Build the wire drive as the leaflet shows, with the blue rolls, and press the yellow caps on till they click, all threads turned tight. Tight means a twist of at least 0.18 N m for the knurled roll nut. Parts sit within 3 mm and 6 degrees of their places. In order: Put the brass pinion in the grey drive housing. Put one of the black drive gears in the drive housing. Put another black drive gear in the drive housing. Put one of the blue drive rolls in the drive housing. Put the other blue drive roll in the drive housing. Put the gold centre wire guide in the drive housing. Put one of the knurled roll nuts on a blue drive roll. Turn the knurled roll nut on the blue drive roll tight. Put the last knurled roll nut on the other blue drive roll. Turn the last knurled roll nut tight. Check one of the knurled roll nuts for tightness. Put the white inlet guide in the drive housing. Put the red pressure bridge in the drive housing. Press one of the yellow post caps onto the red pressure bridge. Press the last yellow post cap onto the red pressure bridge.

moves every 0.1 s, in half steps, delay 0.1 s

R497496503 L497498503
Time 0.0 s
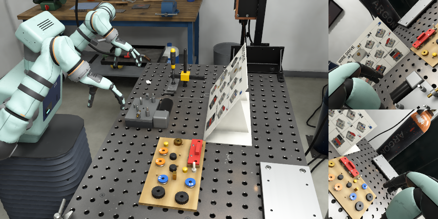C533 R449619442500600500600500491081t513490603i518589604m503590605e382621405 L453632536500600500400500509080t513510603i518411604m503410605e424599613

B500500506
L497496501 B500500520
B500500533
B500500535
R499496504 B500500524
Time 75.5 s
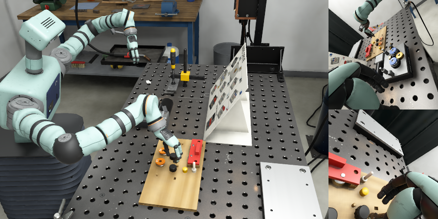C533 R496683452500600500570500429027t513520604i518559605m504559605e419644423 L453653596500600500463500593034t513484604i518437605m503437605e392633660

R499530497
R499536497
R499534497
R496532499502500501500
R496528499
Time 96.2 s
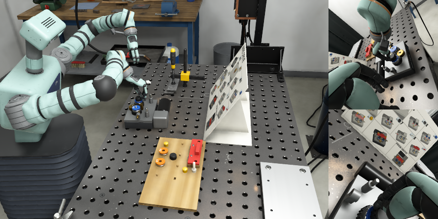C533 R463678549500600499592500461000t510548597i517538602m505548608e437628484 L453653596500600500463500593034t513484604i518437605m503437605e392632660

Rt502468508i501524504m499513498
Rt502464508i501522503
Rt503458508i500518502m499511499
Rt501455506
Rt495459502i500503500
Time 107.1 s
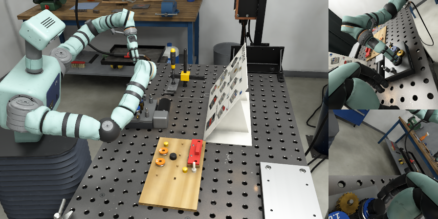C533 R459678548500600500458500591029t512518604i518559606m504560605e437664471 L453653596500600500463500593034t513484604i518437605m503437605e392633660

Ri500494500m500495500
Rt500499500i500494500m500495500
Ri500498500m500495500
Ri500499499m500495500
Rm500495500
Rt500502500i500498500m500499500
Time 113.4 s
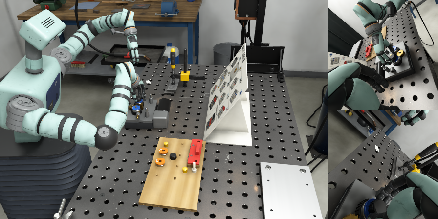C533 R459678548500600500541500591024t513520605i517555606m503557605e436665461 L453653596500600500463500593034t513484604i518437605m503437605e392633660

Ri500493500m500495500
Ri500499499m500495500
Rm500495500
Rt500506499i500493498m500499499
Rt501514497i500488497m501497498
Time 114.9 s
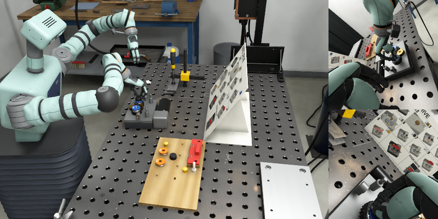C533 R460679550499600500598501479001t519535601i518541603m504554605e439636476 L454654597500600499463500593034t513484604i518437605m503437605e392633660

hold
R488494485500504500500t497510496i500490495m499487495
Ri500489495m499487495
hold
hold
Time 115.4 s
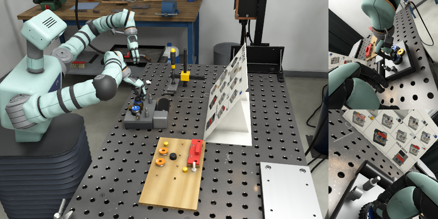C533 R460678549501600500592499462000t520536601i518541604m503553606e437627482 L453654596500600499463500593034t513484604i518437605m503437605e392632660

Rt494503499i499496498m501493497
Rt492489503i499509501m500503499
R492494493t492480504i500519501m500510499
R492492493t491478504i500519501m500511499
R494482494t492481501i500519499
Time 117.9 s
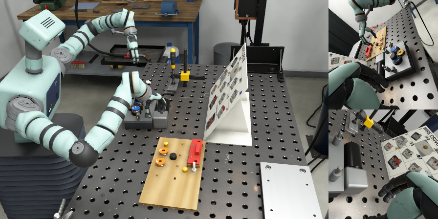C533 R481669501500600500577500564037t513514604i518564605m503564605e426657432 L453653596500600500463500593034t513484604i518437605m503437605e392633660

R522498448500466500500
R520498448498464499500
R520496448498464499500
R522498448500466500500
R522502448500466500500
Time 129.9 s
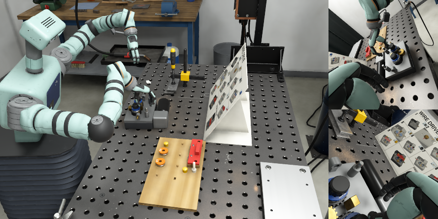C533 R467677531500600500597500525032t513521604i518566605m504566605e436649452 L453653596500600500463500593034t513484604i518437605m503437605e392632660

R465498505t497493500
R474498521t500493500
R488498530t503494500
R501496532t507497501
R517496525t509502501
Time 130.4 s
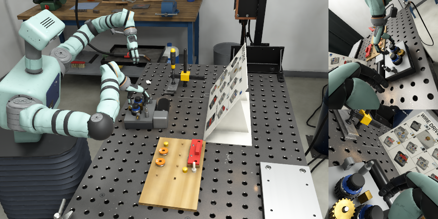C533 R461678534500600500597500525045t505508604i518566605m504566605e436647453 L453653595500600500463500593034t513484604i518437605m503437605e392632660

R530496512t509507501
R534496495t506511500
R529498478t501513500
R512498466t496511499
R495498460t494507500
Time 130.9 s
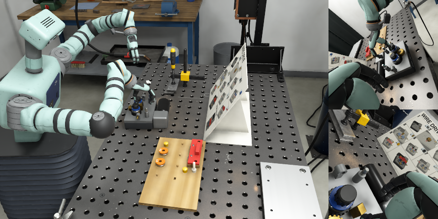C533 R467677535500600500597500525039t522514604i518566605m504566605e437648456 L453654596500600499463501593034t513484604i518437605m503437605e392633660

R479498469t492500500
R465498484t490494501e496506486
R463500502t492489501
R468500519t496485502
R483498530t501485502
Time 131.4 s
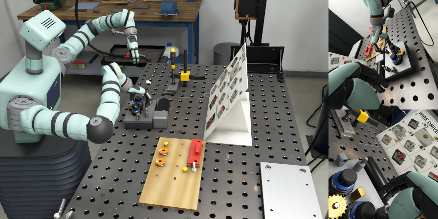C533 R462677530500600500597500525032t506521603i518566605m504566605e436648451 L453653595500600500463500593034t513484604i518437605m503437605e392633660

R501496534t506489501
R518498527t510496501
R529498514t510503501
R532498494t508508501
R527498478t503512500
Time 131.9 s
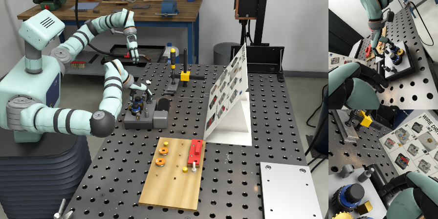C533 R465677537500600500597500525052t516501604i518566605m504566605e438648457 L453653596500600499463500593034t513484604i518437605m503437605e392633660

R514498467t497514500
R499498461t494512500
R482498466t489506500
R467500478t488498501
R463500498t487490502
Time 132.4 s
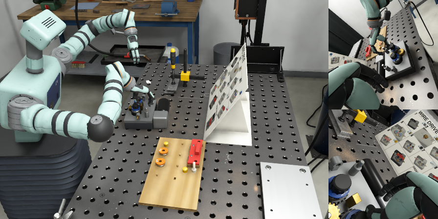C533 R466677530500600500597500524025t521528602i518566605m504566605e436648451 L453654596500600500463500593034t513484604i518437605m503437605e392633660

R465498515t488482503
R479498531t493477503
R494500536t501476503
R513500530t507482502
R528498518t513494502e505520521
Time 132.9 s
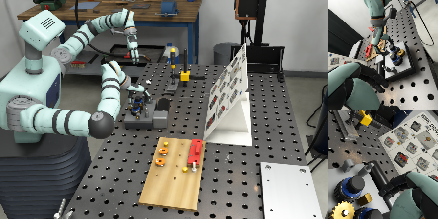C533 R462677535500600500597500525048t498505602i518566605m504566605e437646455 L453653595500600500463500593034t513484604i518437605m503437605e392633660

R532498499t516503502
R531498483t516512502
R521500471t510519501
R508500465t501524500
R492500470t498527500
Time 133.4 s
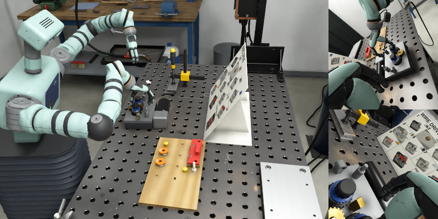C533 R466677533500600500597500525060t525493603i518566605m504566605e437649454 L452653596500600499463500593034t513484604i518437605m503437605e392633660

R479500480t493528499
R476498496t490527498
R479498512t489523498
R491496525t489519497
R507496530t490516497
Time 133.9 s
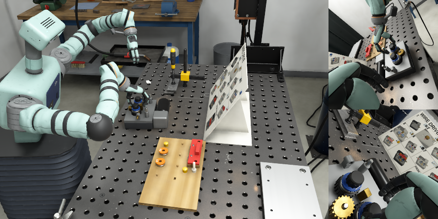C533 R460677533500600500597500525039t520514603i518566605m504566605e436647452 L453653596500600500463500593034t513484604i518437605m503437605e392633660

R524498523t490515497
R535498510t490512498
R533496490t491504500
R523496476t500490503
R507496468t504486503
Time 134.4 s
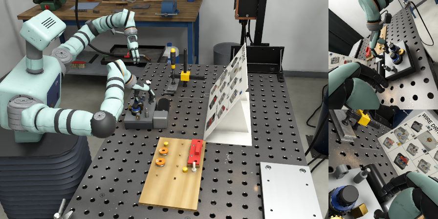C533 R467677535500600500597500525025t508528602i518566605m504566605e438648457 L453654596500600500463500593034t513484604i518437605m503437605e392633660

R490496467t505487502e491512471
R477496475
R465498486
R453502501t502494501
R451502513500494500500t503494501
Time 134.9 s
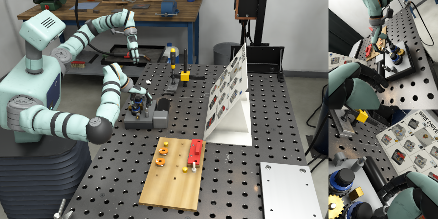C533 R463678529500600500597500525037t510516604i518566605m504566605e435649450 L453653596500600500463500593034t513484604i518437605m503437605e392633660

R468500512499460502500
R488498504499422502500t501500500
R499500497500406500500t500501500e480580472
R502498494500404500500
R501498498500404500500t499501500e489552500
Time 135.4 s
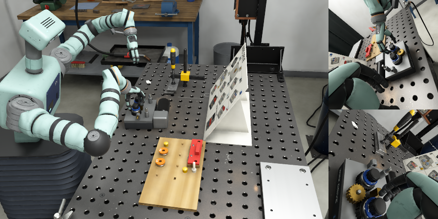C533 R457678531500600499567501574041t513512605i518566605m504566605e433658446 L453653596500600500463500593034t513484604i518437605m503437605e392633660

R498498499502404501500
R498498499502402501500e505526529
R499498497500404500500
R499498497500404500500
R498496499500410500500
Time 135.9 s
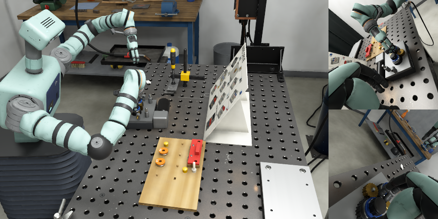C533 R457678531499600500481500598040t512513605i518566605m504566605e433666451 L453653596500600500463500593034t513484604i518437605m503437605e392632660

R497496501501446498500
R498496499501482498500
hold
hold
Rt500503500i500497500m500497500
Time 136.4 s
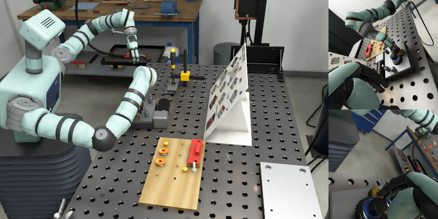C533 R458678531500600500449500586040t512513605i518566605m504566605e436663457 L453653596500600500463500593034t513484604i518437605m503437605e392632660

Rt500506500i500495500m500495500
Ri500495500m500495500
Rt500505500i500495500m500495500
Rt500505500i500495500m500495500
Rt500505500i500495500m500495500
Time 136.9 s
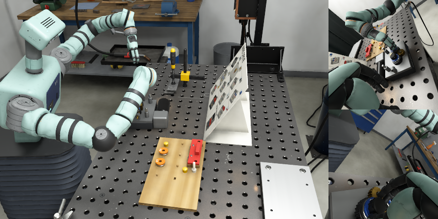C533 R458678532500600500449500586028t513519605i518560605m504559605e436663457 L453653596500600500463500593034t513484604i518437605m503437605e392632660

Rt500505500i500495500m500495500
Rt500505500i500495500m500495500
Rt500501500i500501500m500495500
Rt500506498i500496499m500499499
Rt501514495i500491497m500497498
Rt501517495i499489497m500496498
R497496497500508500500t501515496i499490497e499508502
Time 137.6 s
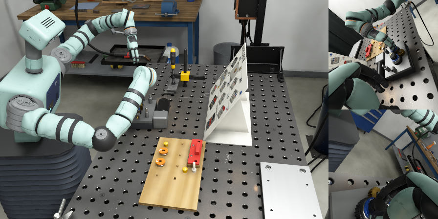C533 R458678532500600500449500586018t513524604i518555605m504554605e436663457 L453653596500600500463500593034t513484604i518437605m503437605e392632660

R496496499498544499500m500495498e490518480
R496496499498584499500t502515496i500489497
R497496497501600498500t504515495i500490497
R499496497503604499500t505516495i499490497e485498457
R499496497503604499500t507518494i498489496m500493497
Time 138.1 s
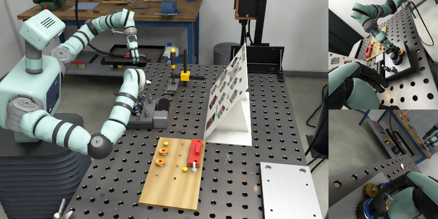C533 R457678531500600499500501600017t509525604i519554605m504554605e433665449 L453653596500600499463500593034t513484604i518437605m503437605e392632660

R499496497502604501500t508520493i498487496e501466484
R499496497500604500500m500492497
R499496497501604498500t510521493
R499496497501606498500t512520493i498487495
R501496496500606500500
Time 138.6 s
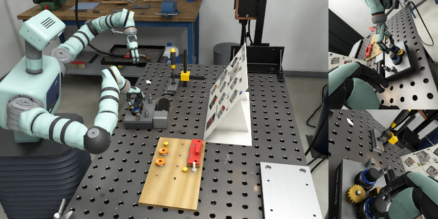C533 R457678532500600500584500555016t507525604i519554605m503555605e434654447 L453653596500600500463500593034t513484604i518437605m503437605e392633660

R502496494500606500500e515398573
R499494496500598500500t512521493
R499494497498562499500
R497494501498524499500t515520492m500498499
hold
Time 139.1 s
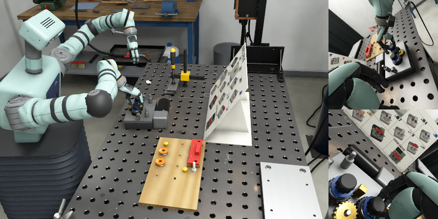C533 R457679531500600500596500473012t506527604i517554605m503549603e437629462 L453653595500600500463500593034t513484604i518437605m503437605e392633660

hold
Rt512515496i499490497m500499500
Rt504505499i500497499m500499500
Rt500499500i500501500m500501500
R499494504i500501500m500502500
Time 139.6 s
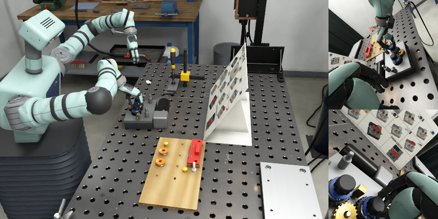C533 R457678531500600500596500471014t506526603i517554605m503550604e437628463 L453653596500600500463500593034t513484604i518437605m503437605e392633660

Rt501499500i500502500m500502500
Rt502499500i500502500m500503500
Rt504494500i500506500m500507500
Rt507489501i500509501m500513501
Rt508489501i500506500
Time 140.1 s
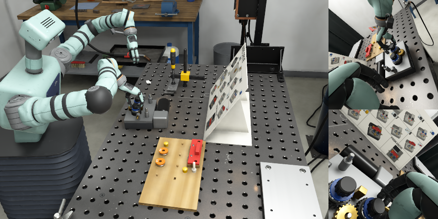C533 R458678531500600500596500471025t507520603i517559605m503556604e437628464 L453653596500600500463500593034t513484604i518437605m503437605e392633660

Rt505495501i500503500m500506501
Rt502499500
Rt500501500
R496498499500492500500t500501500
R496498499500456500500
R496498499500416500500e501608430
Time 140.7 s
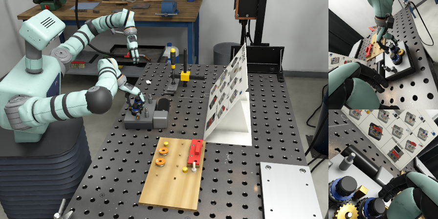C533 R457678532500600500596500473038t513513604i518564605m503565605e437628463 L453653596500600500463500593034t513484604i518437605m503437605e392633660

R499498496502400501500
R499498496502396501500
R499498497500396500500e478600454
R499498497501396498500
R499498497503396499500
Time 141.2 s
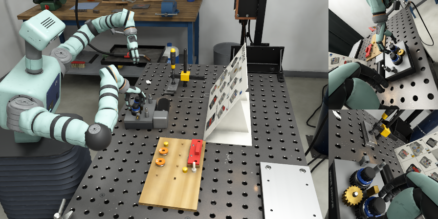C533 R457678531499600499580501559038t513514604i517564605m503565605e434656447 L453653596500600500463500593034t513484604i518437605m503437605e392633660

R499496497502396501500e493546508
R498498499502396501500
R498498499500396500500
R498496499500396500500e520498553
R498496499500402500500
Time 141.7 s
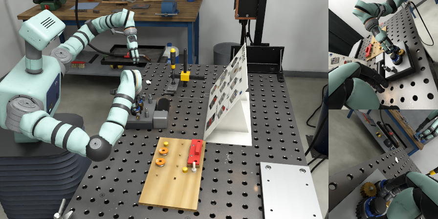C533 R457678531500600499494501600038t513514604i517564605m503565605e433666450 L453653596500600500463500593034t513484604i518437605m503437605e392633660

R498498499500440500500
R498496499
hold
hold
Rt500503500i500497500m500497500
